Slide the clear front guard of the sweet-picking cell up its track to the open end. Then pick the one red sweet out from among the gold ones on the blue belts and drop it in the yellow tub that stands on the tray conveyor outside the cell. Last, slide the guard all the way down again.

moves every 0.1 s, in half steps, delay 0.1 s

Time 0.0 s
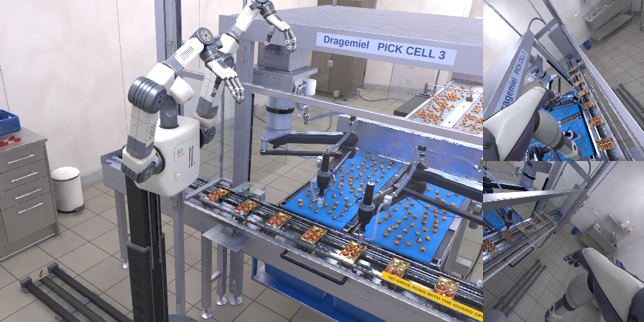C524 R490606634500600500588500453096t515488623i521606624m504606625r487607622l472604602e427592581 L542574712500600500412500547096t515512623i521394624m504394625r487393622l472396602e480588698

hold
B500500497
B500500489
B500500478
B500500466
B501500455
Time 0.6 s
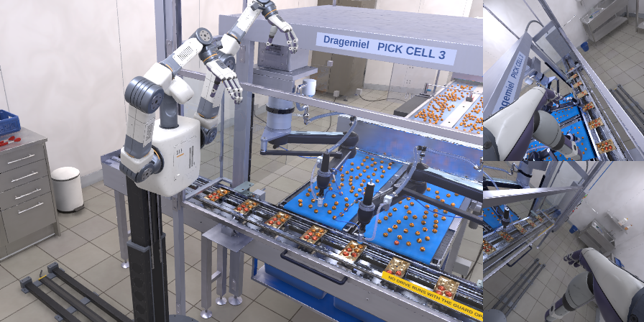C524 R488606631500600500586500450096t515488623i521606624m504606625r487607622l472604602e425592581 L544574707500600500414500551096t515512623i521394624m504394625r487393622l472396602e480588696

B501500446
B501500438
B500500432
B500500425
B500500421
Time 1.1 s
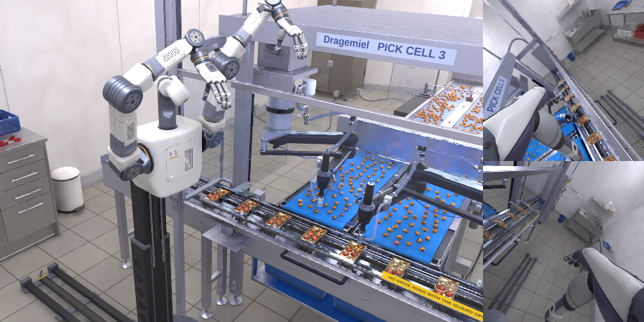C524 R478607615500600500571500430096t515488623i521606624m504606625r487607622l472604602e403592582 L550574675500600500429500570096t515512623i521394624m504394625r487393622l472396602e486588679

B501500419
B501500418
B501500420
B501500422
B501501428
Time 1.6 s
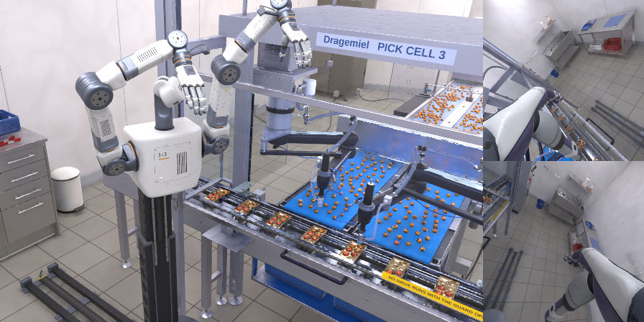C524 R460607600500600500548500412096t515488623i521606624m504606625r487607622l472604602e378592590 L546574636500600500452500588096t515512623i521394624m504394625r487393622l472396602e487588659

B500501434
B500500440
B500499448
B501500458
B500501469
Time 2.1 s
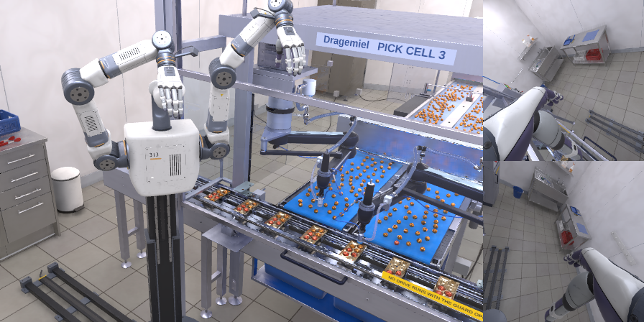C524 R446606594500600500530500405096t515488623i521606624m504606625r487607622l472604602e365592599 L538574612500600500470500596096t515512623i521394624m504394625r487393622l472396602e484588647

B500501480
B500499491
hold
hold
hold
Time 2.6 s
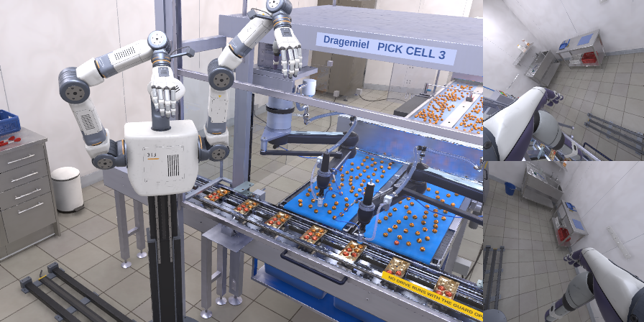C524 R443606592500600500525500403096t515488623i521606624m504606625r487607622l472604602e361592603 L535574606500600500475500597096t515512623i521394624m504394625r487393622l472396602e483588643

hold
hold
hold
hold
hold
